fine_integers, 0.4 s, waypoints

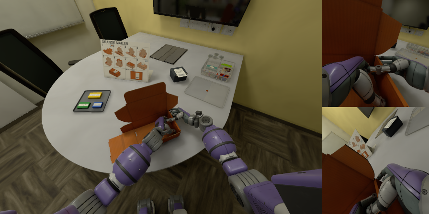R 495 -84 816, 4 98 -17, 95 -9 -29, 49, tips 10 3 125, 15 91 126, 6 43 72, -10 40 66. L 448 -100 776, 20 -67 -71, -96 -28 0, 50, tips 14 -2 125, 13 -91 126, 6 -44 74, -10 -40 66. Base. Head -6 52. Camera 134 -7 1362, 61 -7 -79, -11 -99 0
49462,-8437,81613,-15045,-10679,-9423,4867,1039,325,12450,1504,9123,12569,644,4261,7234,-1013,4043,6621,44843,-10020,77619,20400,-15265,8381,5043,1433,-202,12466,1273,-9131,12553,573,-4359,7412,-1004,-4020,6610,0,0,0,-1052,9076

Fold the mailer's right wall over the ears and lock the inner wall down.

49001,-8298,79034,-15303,-12114,-9363,3786,139,725,12350,1510,9054,12563,544,4261,7534,-1012,4048,6657,45017,-10483,77571,20238,-15432,8364,5053,1533,-207,12367,1803,-9282,12515,571,-4361,7424,-907,-4020,6598,69,-4,-1,-1052,8932
